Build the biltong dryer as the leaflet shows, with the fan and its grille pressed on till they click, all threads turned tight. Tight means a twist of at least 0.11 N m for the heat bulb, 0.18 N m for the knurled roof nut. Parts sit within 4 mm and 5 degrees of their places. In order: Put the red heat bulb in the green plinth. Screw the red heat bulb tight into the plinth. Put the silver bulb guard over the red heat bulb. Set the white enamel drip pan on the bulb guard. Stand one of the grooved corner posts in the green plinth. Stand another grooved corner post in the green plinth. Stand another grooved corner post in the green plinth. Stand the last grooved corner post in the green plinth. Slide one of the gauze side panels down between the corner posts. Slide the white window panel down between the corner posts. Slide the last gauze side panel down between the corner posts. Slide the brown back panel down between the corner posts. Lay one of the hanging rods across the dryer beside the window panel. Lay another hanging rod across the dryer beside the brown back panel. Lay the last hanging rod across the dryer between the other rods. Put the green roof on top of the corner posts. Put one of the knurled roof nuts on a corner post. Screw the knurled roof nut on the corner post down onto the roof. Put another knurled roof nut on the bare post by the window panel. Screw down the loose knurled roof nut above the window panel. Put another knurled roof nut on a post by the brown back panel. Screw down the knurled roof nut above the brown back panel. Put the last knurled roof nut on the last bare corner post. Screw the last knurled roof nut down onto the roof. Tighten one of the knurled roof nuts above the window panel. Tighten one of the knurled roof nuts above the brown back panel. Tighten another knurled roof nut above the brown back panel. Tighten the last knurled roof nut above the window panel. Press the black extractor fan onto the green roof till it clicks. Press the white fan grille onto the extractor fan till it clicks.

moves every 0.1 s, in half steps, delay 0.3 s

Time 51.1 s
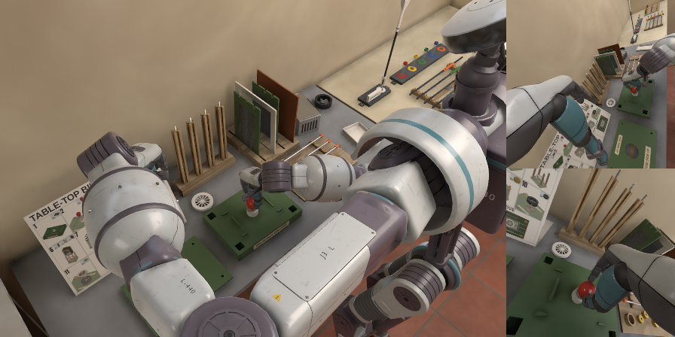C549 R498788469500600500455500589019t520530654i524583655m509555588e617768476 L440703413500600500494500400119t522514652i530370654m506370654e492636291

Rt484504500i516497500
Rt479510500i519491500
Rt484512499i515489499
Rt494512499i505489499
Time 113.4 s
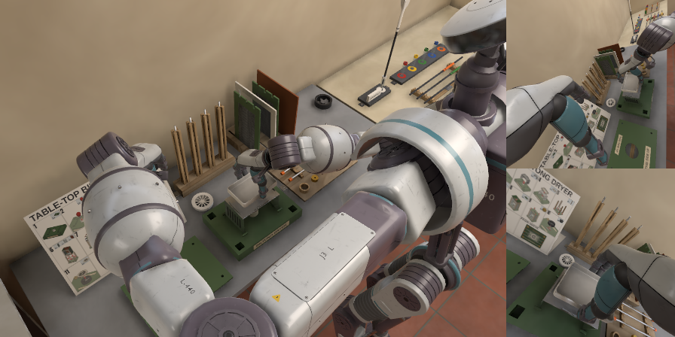C549 R497770469500600500436500577085t521504653i530609655m506609654e610756501 L440703413500600500494500400119t522514652i530370654m506370654e492636292

hold
hold
hold
R502502501
R502506501499502502500
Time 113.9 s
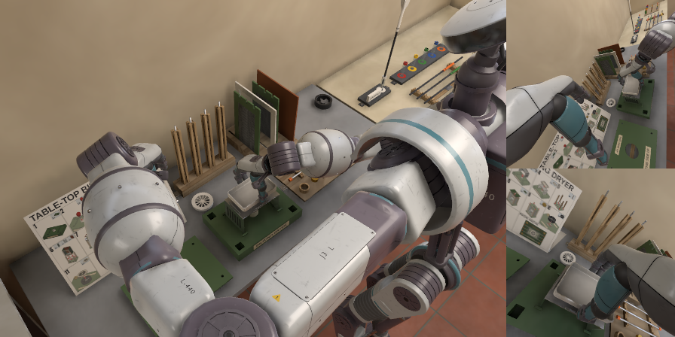C549 R497774469500600500436500577085t521504653i530609655m506609654e611756501 L440703413500600500494500400119t522514652i530370654m506370654e492636291

R500510500498502501500t502512500m500496500
R501512498498500501500
R501510498
R500510500
R500510500
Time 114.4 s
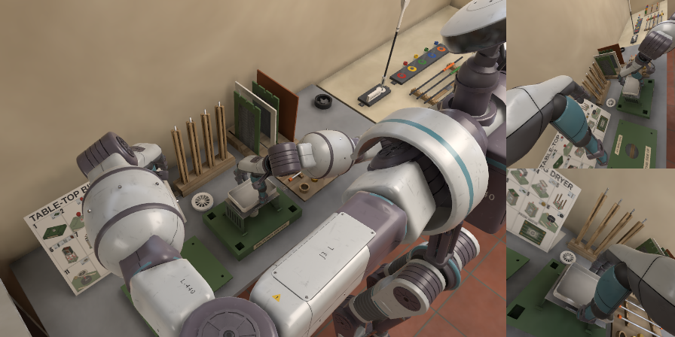C549 R497776469499600499437500577085t522504653i530609655m506609654e612757501 L440703413500600500494500400119t522514652i530370654m506370654e492636291

R500512500
R500512500
R500510500t499512500
R500508500
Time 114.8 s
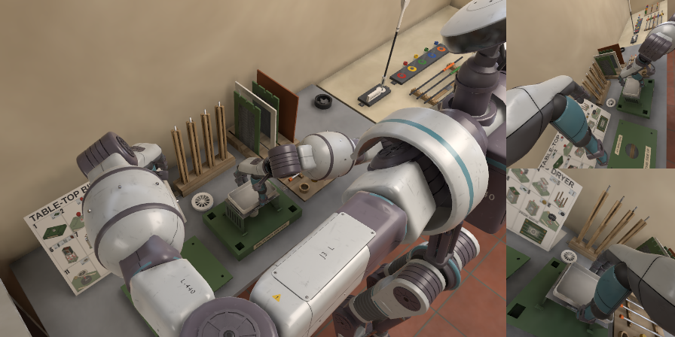C549 R497778469499600499436500577085t523504653i530609655m506609654e614757501 L440703413500600500494500400119t522514652i530370654m506370654e492636291

R500500500
hold
hold
hold
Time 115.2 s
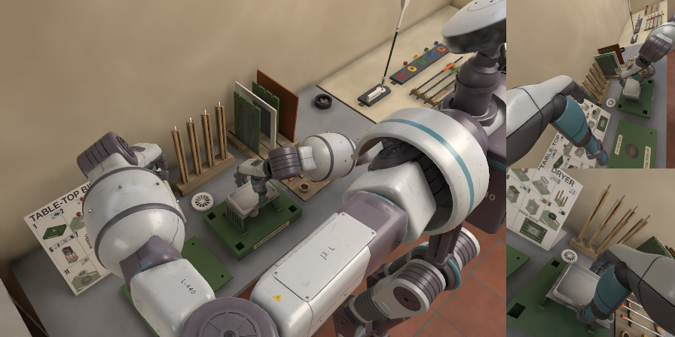C549 R497779469498600499436500577084t522504653i530609655m506609654e614758500 L440703413500600500494500400119t522514652i530370654m506370654e492636291

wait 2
Rt500507500i500495500m500498500
Rt500501500i500499500m500499500
Rt500499500i500501500m500501500
hold
Ri500501500m500501500
Rt500499500i500501500m500502500
Rt500496500i500505500m500504500
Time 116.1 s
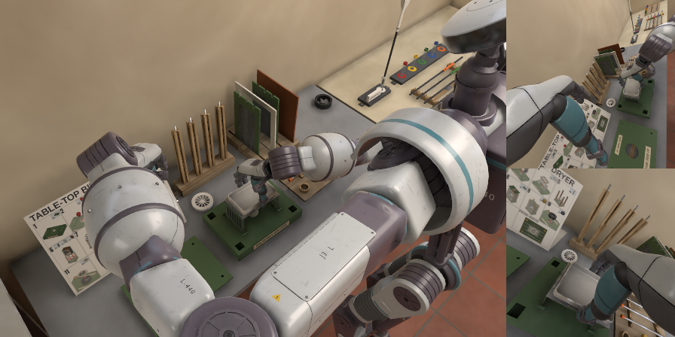C549 R497779469499600499436500577088t522502653i530610655m506610654e614758500 L440703413500600500494500400119t522514652i530370654m506370654e492636291

Rt500493500i500508500m500508500
Ri500508500m500508500
Rt500498500m500505500
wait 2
R500494500
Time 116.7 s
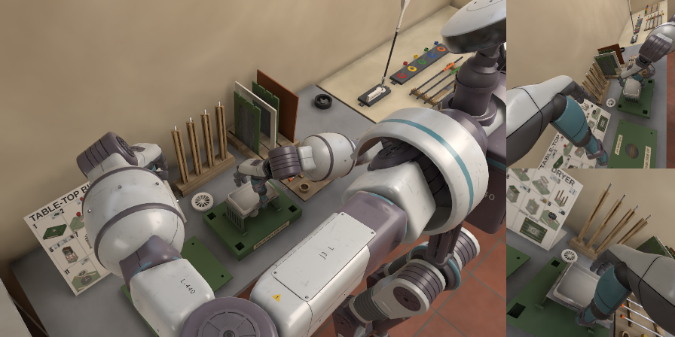C549 R497779469499600499436500577102t522496653i530618655m506618654e614758500 L440703413500600500494500400119t522514652i530370654m506370654e492636291

R500478500
R500462500
R500456500
R500464500
R500480500
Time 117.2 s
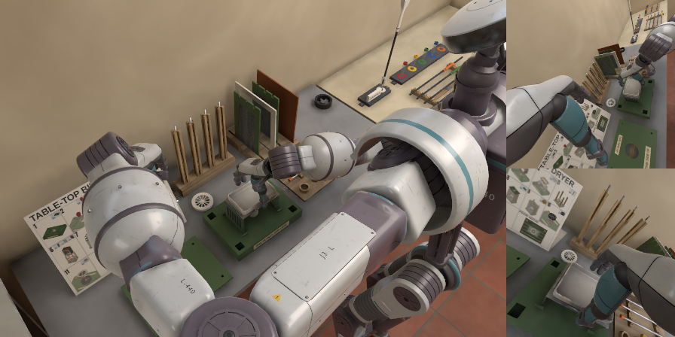C549 R497777469499600499436500577103t522496653i530620655m506619654e614758500 L440703413500600500494500400119t522514652i530370654m506370654e492636292

hold
hold
hold
Rt500499500i500501500m500496500
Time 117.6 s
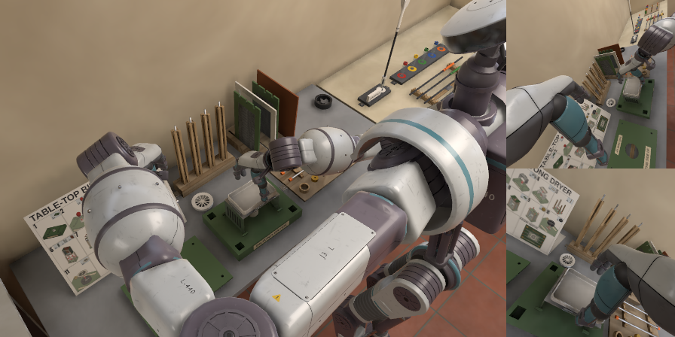C549 R497770469498600499436500577103t522496653i530620655m506619654e611756501 L440703413500600500494500400119t522514652i530370654m506370654e492636291

Rt500497500i497504500m500477493
Rt500493500i494507499m501448473
Rt500492499i493508498m502446452
Rt500494499m503462452
hold
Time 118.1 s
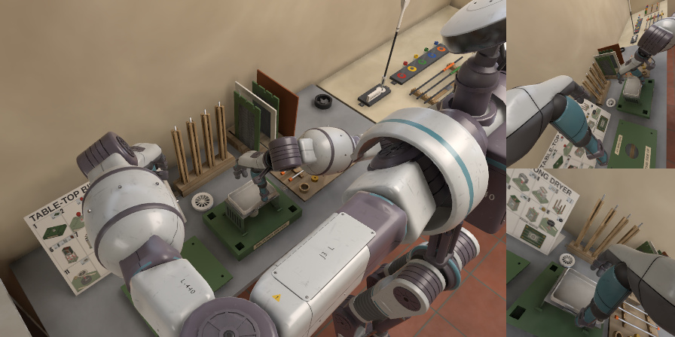C549 R497770469499600499436500577099t521494653i528623655m506604650e611756501 L440703413500600500494500400119t522514652i530370654m506370654e492636291

Ri499501500m501496490
Rm500499493
hold
hold
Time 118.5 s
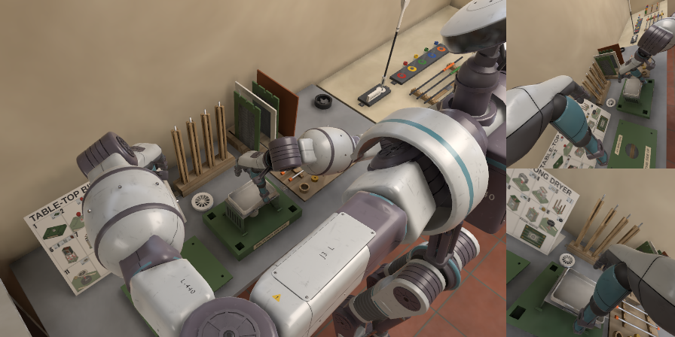C549 R497770469499600499436500577085t521486652i522629653m509555599e611756501 L440703413500600500494500400119t522514652i530370654m506370654e492636291

R495490511t500501500i500499500
R490478524t500504501i500496501e491486518
R480458546t500507501i500493502e482476530
R473442563t500509501i500491502e476468537
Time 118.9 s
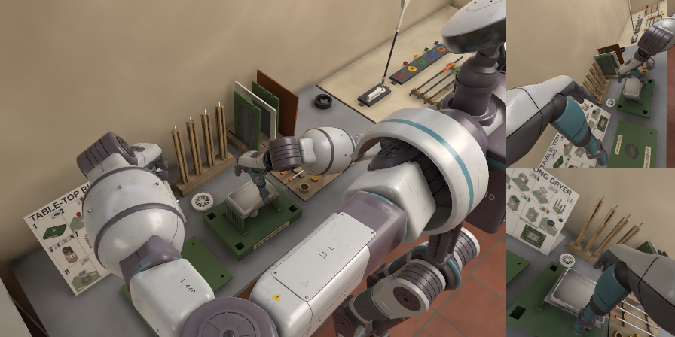C549 R497770469499600499436500577085t521486652i522630653m508554593e611756501 L440703413500600500494500400119t522514652i530370654m506370654e492636291

R467426580500498500500t500511501i500489501e468460543
R462416591t500511500i500489500e465452549
R460412597t500511500i500490500e463448548
R458410599t500510500i500490500e461444548
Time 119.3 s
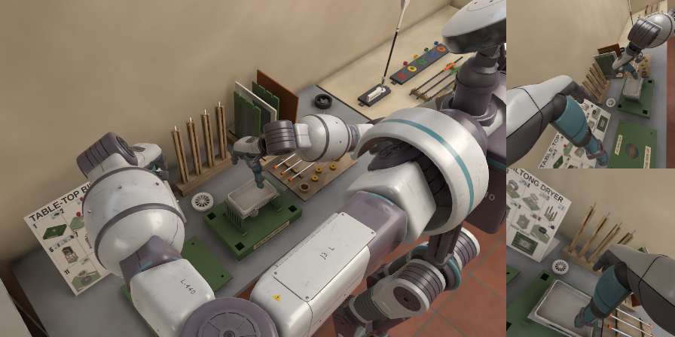C549 R493761479499600499436500577072t522495653i522621655m508554593e608752505 L440703413500600500494500400119t522514652i530370654m506370654e492636291

R458410597502498501500t500510500i500490500e462430558
R458410597502498499500t500511500i500489500e468396591
R460408599t500510500i500489500e477358618
R460410599t500509500i500489500e487338621
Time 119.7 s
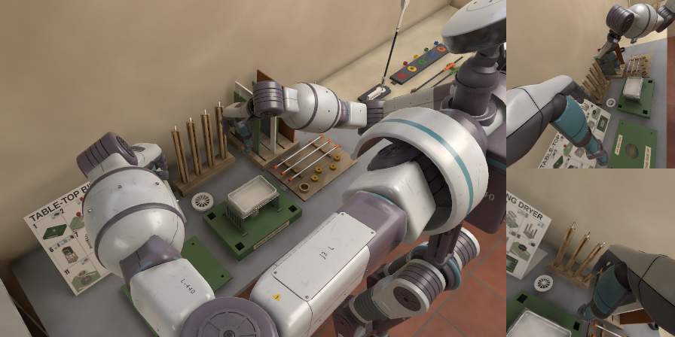C549 R485743499499600499435500576052t522508653i522607655m508554593e600742515 L440703413500600500494500400119t522514652i530370654m506370654e492636291

R463420596500498500500t500509500i500495500e495348600
R465432586t500502500i500495500e496390563
R471460573t500502500e498442531
R475494556t500499500
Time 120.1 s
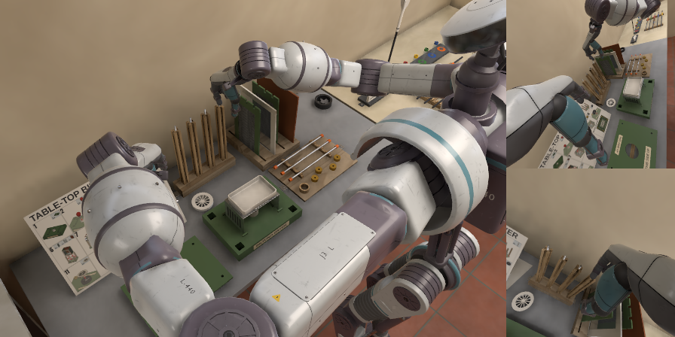C549 R476725518500600500435500576033t522520653i522593655m508554593e595716536 L440703413500600500494500400119t522514652i530370654m506370654e492636291

R484532539t500505499i500494499m500500498
R489556526t500503500i500500499m500500499
R496562514i500501500
R498546506m500500501
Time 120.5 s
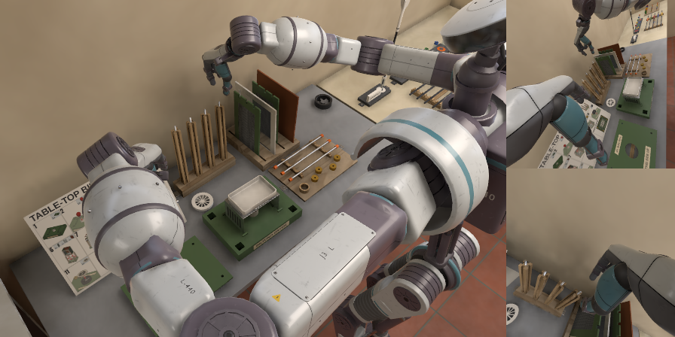C549 R471719532500600500434500575029t522523653i522590655m508554593e594701544 L440703413500600500494500400119t522514652i530370654m506370654e492636292

R501524498
hold
hold
hold
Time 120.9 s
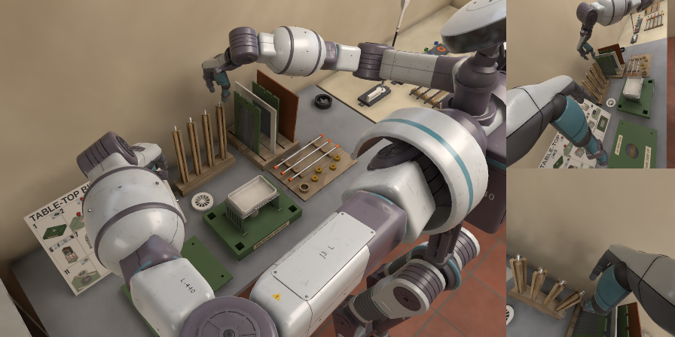C549 R470729535500600500434500575026t522526653i522590655m508554592e596706543 L440703413500600500494500400119t522514652i530370654m506370654e492636291

hold
R498518499
R498536499e505510497
R499558498e510520494
R498562499e510524492
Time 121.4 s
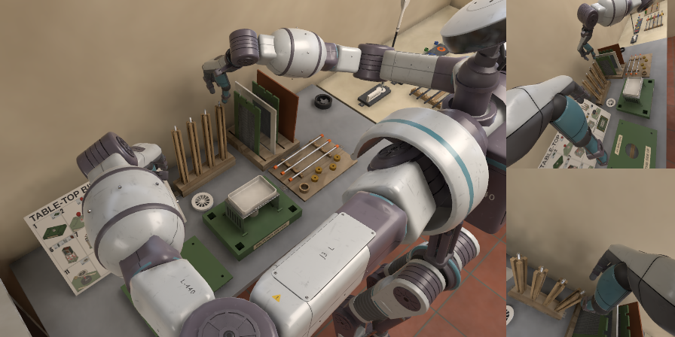C549 R470729534500600500434500575026t522526654i522591655m508554593e596706543 L440703413500600500494500400119t522514652i530370654m506370654e492636291

R500558500
R500542500
R500520500
hold
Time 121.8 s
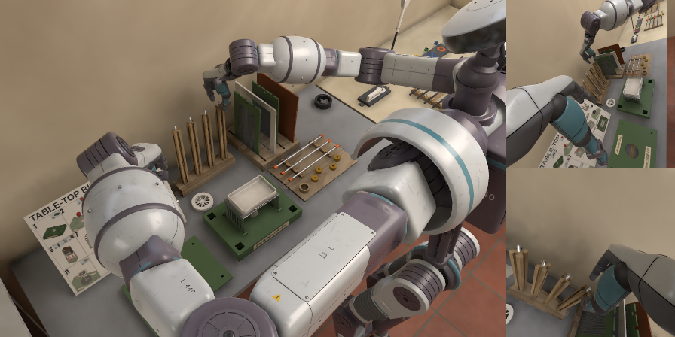C549 R469739534500600500434500575026t522526654i522591655m508554593e597710541 L440703413500600500494500400119t522514652i530370654m506370654e492636291

R500500500
hold
hold
Rt500505500i500496500
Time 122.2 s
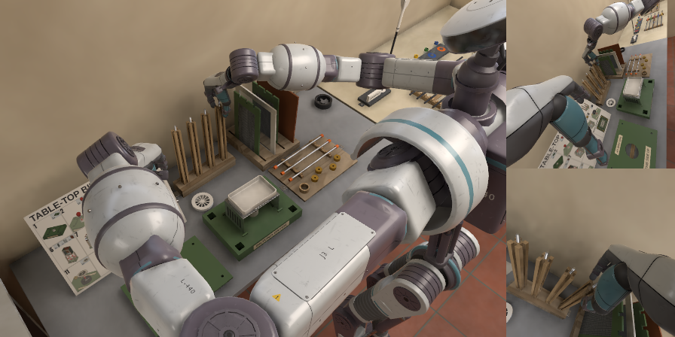C549 R469745534500600500434500575026t522526654i522591655m508554593e598712541 L440703413500600500494500400119t522514652i530370654m506370654e492636291

Rt499506500i500495500
Ri500495500
Rt500505500i501495500
Rt500505500i500495500
Rt500505500i500495500
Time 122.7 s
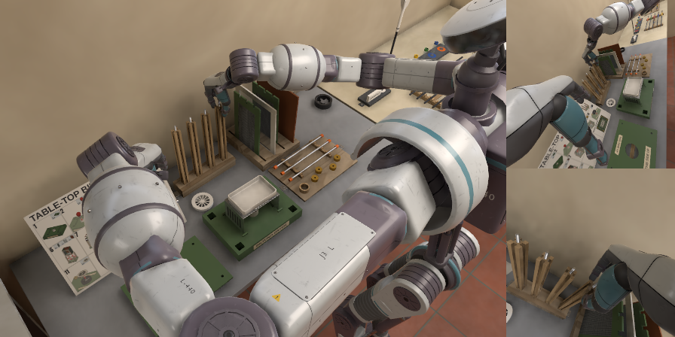C549 R469745534500600500434500575020t521530654i522587655m508554593e598713541 L440703413500600500494500400119t522514652i530370654m506370654e492636291

Rt500505500i500495500
Rt500505500i501494500
Rt500505500i501494500
Rt500503499i500496499
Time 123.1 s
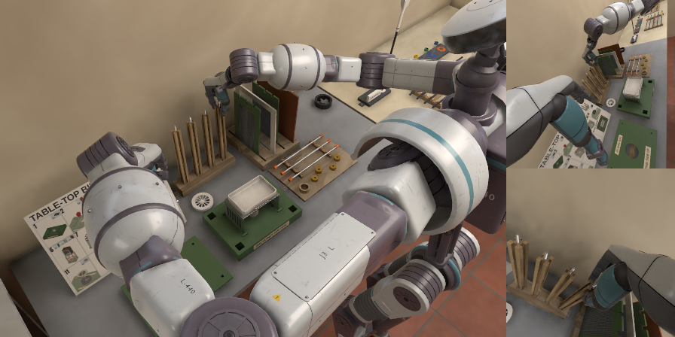C549 R469745534500600500434500575012t521536654i523581655m508554593e598713541 L440703413500600500494500400119t522514652i530370654m506370654e492636291

Rt501511497i501490497m500500497
Rt502518494i503483494m500499496
Rt502520493i503481493
Rt502521493i503480493m500500496
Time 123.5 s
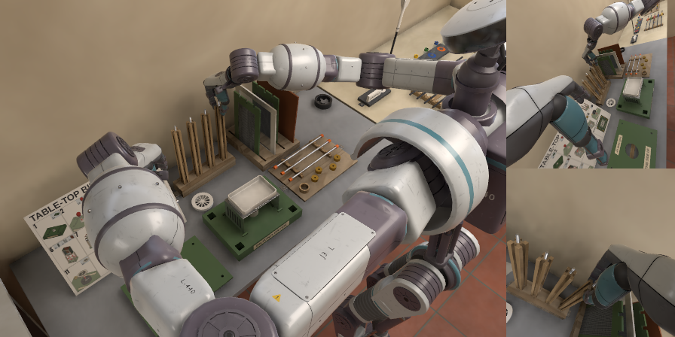C549 R469745534500600500434500575008t521538654i523578655m508554593e598712541 L440703413500600500494500400119t522514652i530370654m506370654e492636291

Rt502520494i503481494m500500496
Rm500500496
R500498500m500500496
R500496500
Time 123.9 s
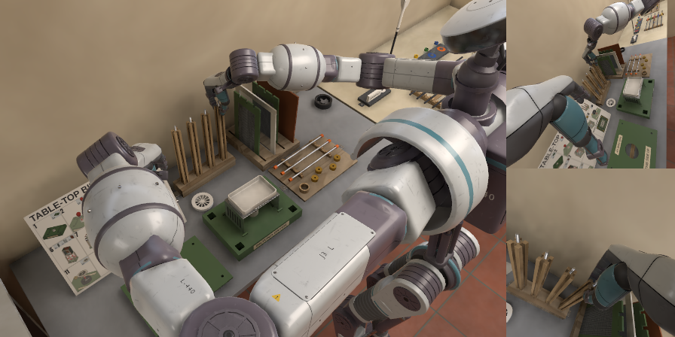C549 R469745534500600500434500575005t521539653i524577654m509554588e598713541 L440703413500600500494500400119t522514652i530370654m506370654e492636292

R500494500m500500496
R500488500
R500482500m500501497
R501474498
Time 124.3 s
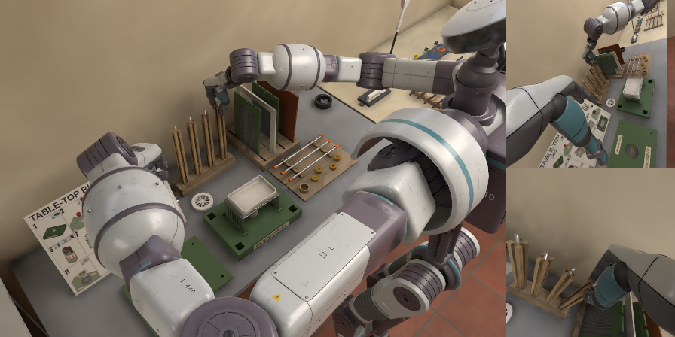C549 R469745534500600500434500575006t521540653i523577655m509554583e598713541 L440703413500600500494500400119t522514652i530370654m506370654e492636291

R502468499498498499500
R505464497498496499500m500501499
R511464499501494498500
R516464494501492498500
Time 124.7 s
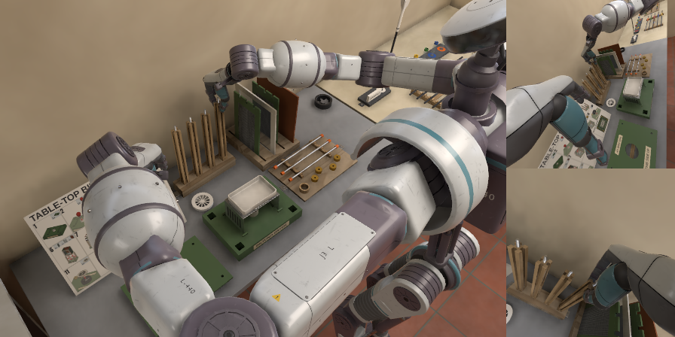C549 R469741534500600500434500575006t521540653i523577655m509555580e598711541 L440703413500600500494500400119t522514652i530370654m506370654e492636291

R525466490500488500500e522486520
R537474487498484499500e535490524
R550480484498478499500e549496527
R559484478498472499500e559502526
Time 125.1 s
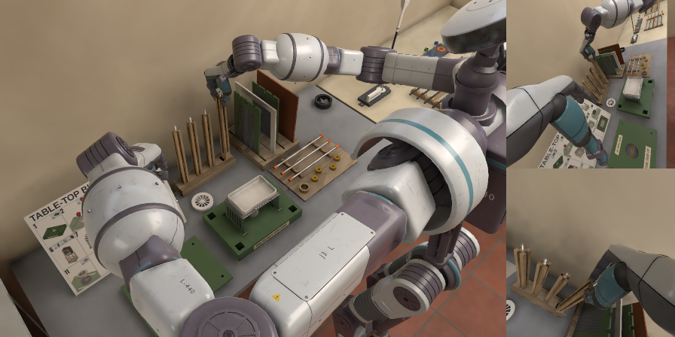C549 R472733533500600500430500572006t521540653i523577655m509556579e599709543 L440703413500600500494500400119t522514652i530370654m506370654e492636291

R569488474498468499500e571504529
R575492472498464499500e577504528
R576492468498462499500e580502527
R577494464498462499500e579500523
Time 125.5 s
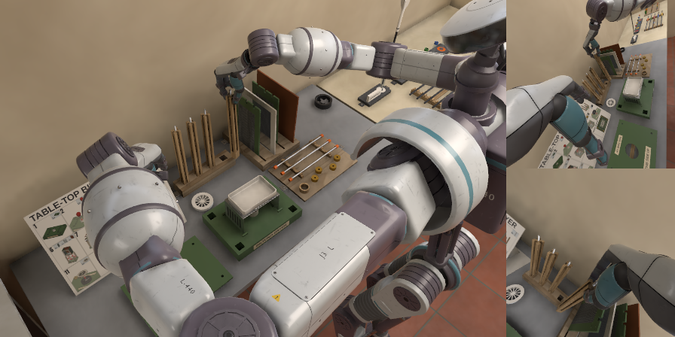C549 R482730530500600500420500559006t521540653i523577655m509556579e608708548 L440703413500600500494500400119t522514652i530370654m506370654e492636291

R577492460498460499500
R574492455499460498500
R568492452499460498500
R563492448497460497500
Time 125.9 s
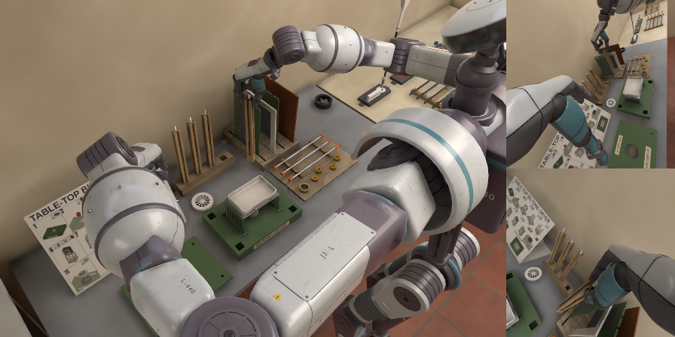C549 R497728523499600500407499537006t521540653i523577655m509556579e623708553 L440703413500600500494500400119t522514652i530370654m506370654e492636291

R560494443496460499500
R555494438496460499500t504520494
R551494431498458499500
R546492427499458498500e515490506
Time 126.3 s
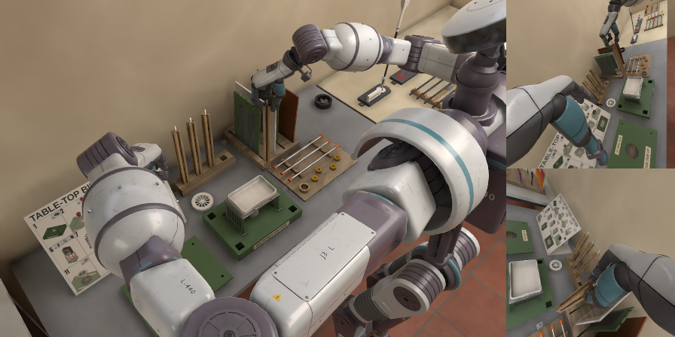C549 R511726513500600501400500509006t521540653i523577655m509556579e636707556 L440703413500600500494500400119t522514652i530370654m506370654e492636291

R541492424499460498500e505490505
R537492423499462498500
R534494424498462499500
R532494426498464499500
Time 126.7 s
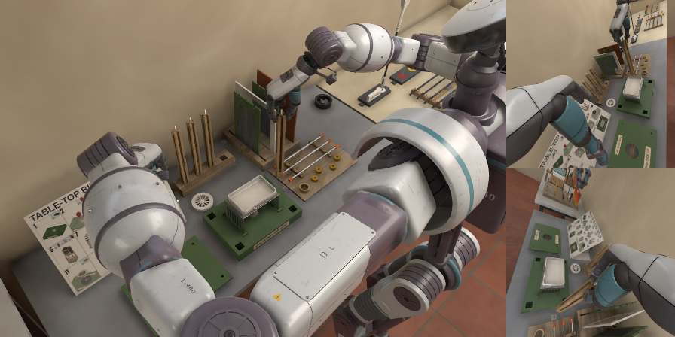C549 R522725499500600501402500481006t522540653i523577655m509556579e642707557 L440703413500600500494500400119t522514652i530370654m506370654e492636291

R526498432496466499500
R522504440496470499500
R519510451498476499500
R516514463501482498500
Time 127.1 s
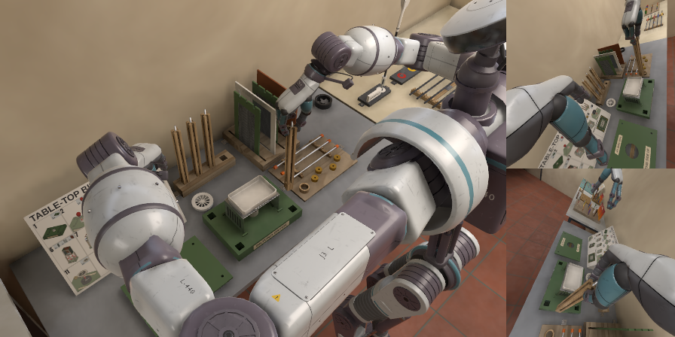C549 R529724484500600501410500457006t522540653i523577655m509556579e641706557 L440703413500600500494500400119t522514652i530370654m506370654e492636291

R509516473501488498500
R505518483498492499500
R504518491
R503514497
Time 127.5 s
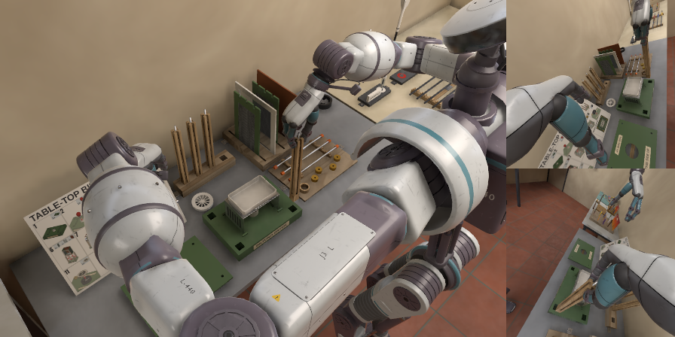C549 R532726475500600501418501443006t522540653i523577655m509556579e638708556 L440703413500600500494500400119t522514652i530370654m506370654e492636292

R501510498
R500506500
R500504500
hold
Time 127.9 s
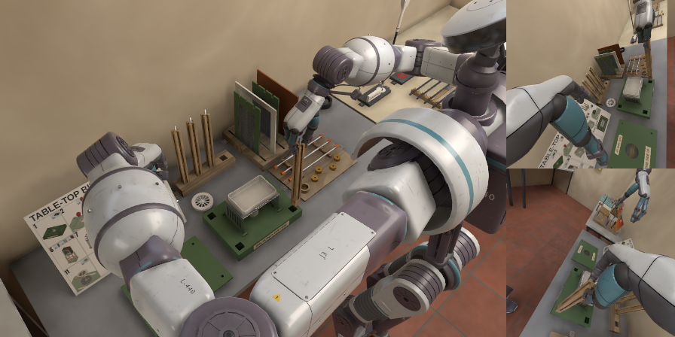C549 R533729473500600500419500441006t522540653i523577655m509556579e638710555 L440703413500600500494500400119t522514652i530370654m506370654e492636291

hold
hold
hold
hold
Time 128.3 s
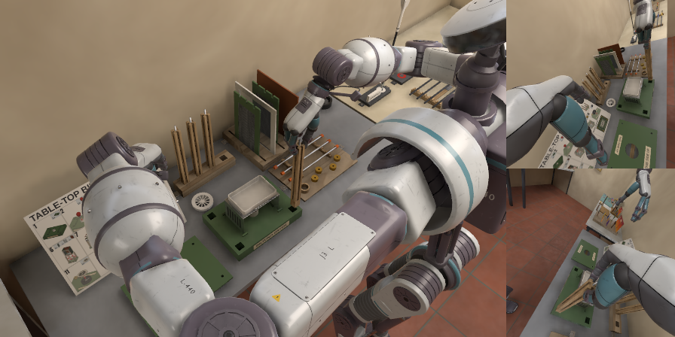C549 R533730473500600500419500441006t522540653i523577655m509556579e639711555 L440703413500600500494500400119t522514652i530370654m506370654e492636291

R498500499500498500500
R496504499500496500500
R494508498
R494510498500496500500
R496512499
R496512499500496500500
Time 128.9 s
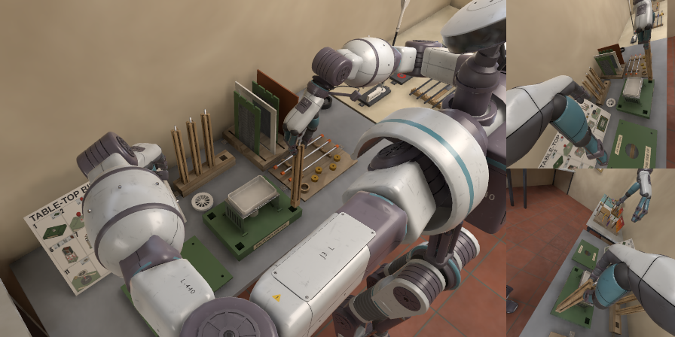C549 R532730473500600500420500440006t522540653i523577655m509556579e638711555 L440703413500600500494500400119t522514652i530370654m506370654e492636291

R498512499
R498508499
R500506500
hold
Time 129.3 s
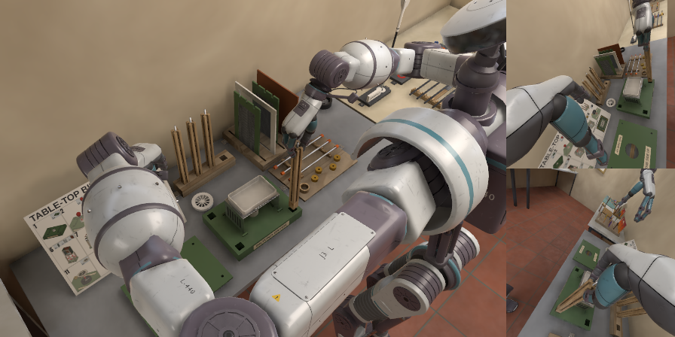C549 R531733472500600500421500438006t522540653i523577655m509556579e638712554 L440703413500600500494500400119t522514652i530370654m506370654e492636291

hold
hold
hold
hold
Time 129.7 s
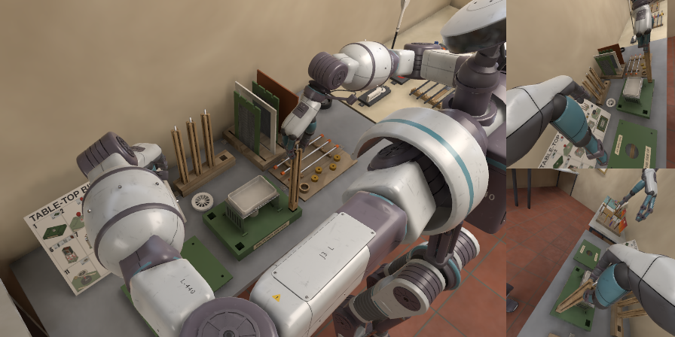C549 R531734472500600500422500438006t522540653i523577655m509556579e638713554 L440703413500600500494500400119t522514652i530370654m506370654e492636291

R500502500
R500504500
R502506501
R502508501
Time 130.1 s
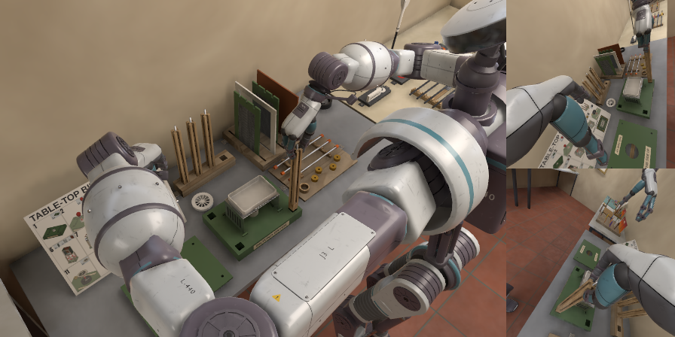C549 R531734472500600500422500438006t522540653i523577655m509556579e638713554 L440703413500600500494500400119t522514652i530370654m506370654e492636291

R501510498
R501510498
R500510500
R500514500
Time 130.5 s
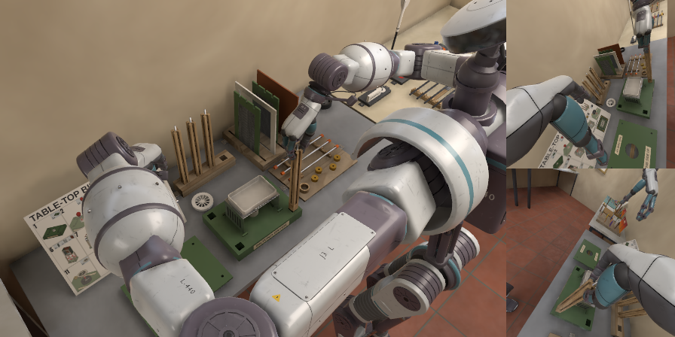C549 R531735473500600500422500438006t522540653i523577655m509556579e639713554 L440703413500600500494500400119t522514652i530370654m506370654e492636291

R500500500
hold
hold
hold
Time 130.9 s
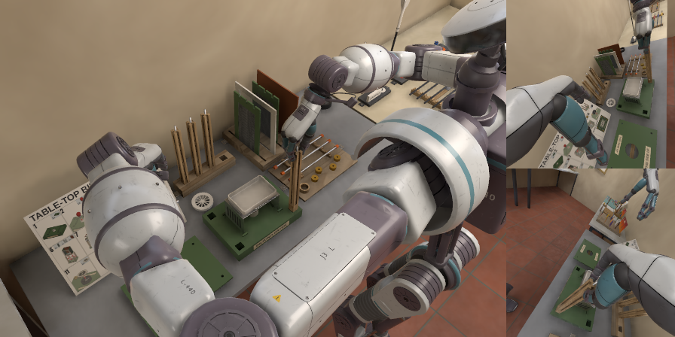C549 R531736472500600500422500438006t522540653i523577655m509556579e639714553 L440703413500600500494500400119t522514652i530370654m506370654e492636291

hold
hold
hold
R499498502
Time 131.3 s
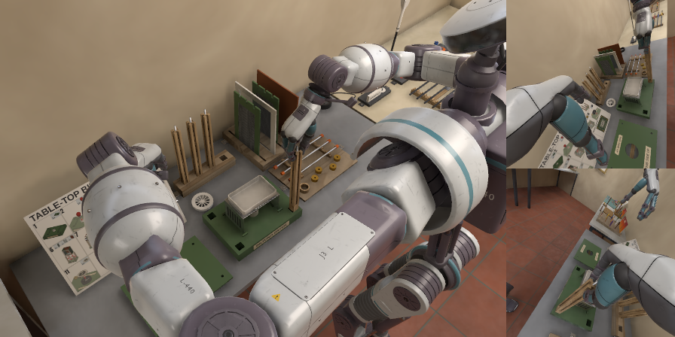C549 R531736472500600500422500438006t522540653i523577655m509556579e639714553 L440703413500600500494500400119t522514652i530370654m506370654e492636292

R499496502
R498496499
R499496498
R497498497
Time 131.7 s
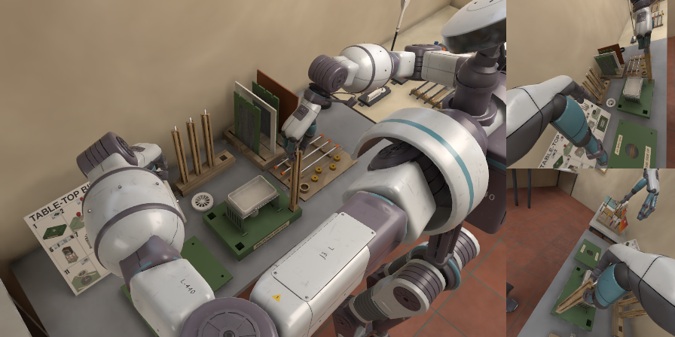C549 R531736472500600500422500438006t522540653i523577655m509556579e639714553 L440703413500600500494500400119t522514652i530370654m506370654e492636291

R496500499
R496504499
R498508499
R500510500
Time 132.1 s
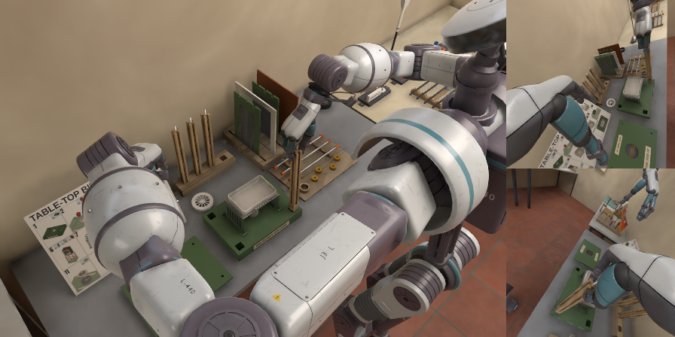C549 R531735472500600500422500438006t522540653i523577655m509556579e638713553 L440703413500600500494500400119t522514652i530370654m506370654e492636291

R500510500
R500510500
R500510500
R499510502
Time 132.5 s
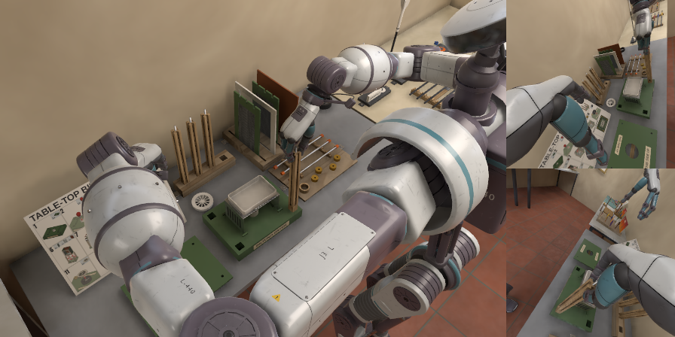C549 R531737472500600500422500438006t522540653i523577655m509556579e638714553 L440703413500600500494500400119t522514652i530370654m506370654e492636291

R499512502
R500512500
R501512498
R500512500
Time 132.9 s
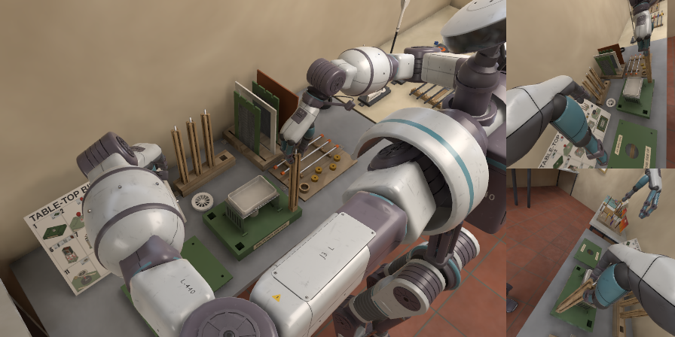C549 R530739472500600500422500438006t522540653i523577655m509556579e639715552 L440703413500600500494500400119t522514652i530370654m506370654e492636291

R500512500
R502514501
R500514500
R500516500
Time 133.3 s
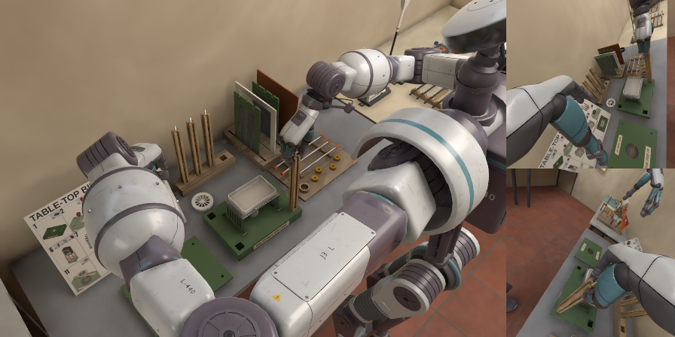C549 R530741472500600500422500438006t522540653i523577655m509556579e640716552 L440703413500600500494500400119t522514652i530370654m506370654e492636291

R498516499
R498500499
hold
hold
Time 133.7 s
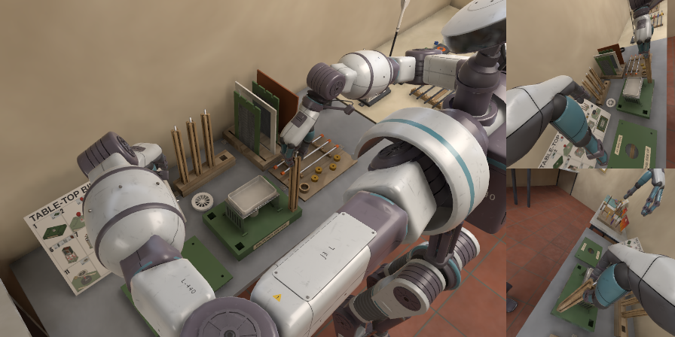C549 R531742472500600500422500438006t522540653i524577655m509556579e640717552 L441703413500600500494500400119t522514652i530370654m506370654e492636292

hold
hold
hold
Rt501516495i503483494m500500499
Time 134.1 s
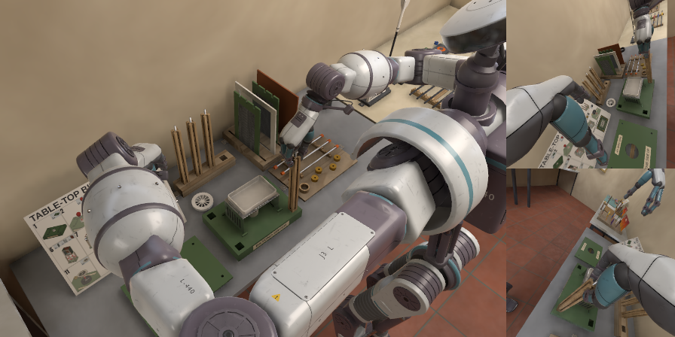C549 R530742472500600500422500438006t523540653i524577655m509556579e640717552 L440703413500600500494500400119t522514652i530370654m506370654e492636291

R501504498t500509497i501490497m500501498
R501508498t500508498i501491498m500501499
R501510498t501511497i502490497
R500514500t501514496i502488496m500500501
R500518500t501516496i502485496
